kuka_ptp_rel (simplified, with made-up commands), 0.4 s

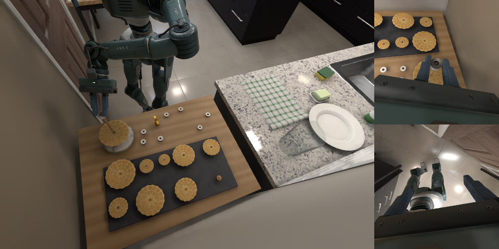R joints -15 134 55 138 -39 78 -110, 234 -169 364, 0 0 -100, 0 -100 0, 110. L joints 97 43 -108 113 41 -85 -76, 553 236 226, 68 35 -65, 45 -89 0, 24. Torso joints 491. Base. Camera 709 637 758, -45 -17 -88, -47 88 7

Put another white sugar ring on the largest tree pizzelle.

R: PTP_REL {A1 0.03, A2 0.00, A3 0.05, A4 -0.11, A5 0.08, A6 0.11, A7 -0.05}
L: PTP_REL {A1 -7.42, A2 -2.89, A3 -5.51, A4 -4.19, A5 -8.83, A6 4.23, A7 7.07}
L: GRIP(20.7)
